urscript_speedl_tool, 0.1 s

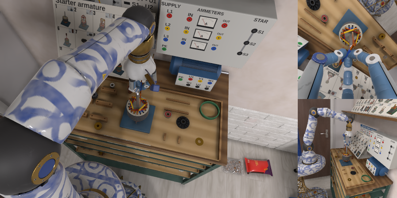R -6 545 349, 2 100 -1, -100 2 4, 0, tips 0 -9 146, 5 5 146, -6 5 145. Base. Camera 797, 4 87 48, 100 -4 0

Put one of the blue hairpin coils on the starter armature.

speedl(in_tool([0.005, -0.011, 0.094, 0.00, 0.00, 0.00]), a=5)
rq_move(249)
set_thumb([0.000, 0.000, 0.000])
set_index([0.000, 0.000, 0.000])
set_middle([0.000, 0.000, 0.000])
set_base([0.000, 0.000, 0.00])
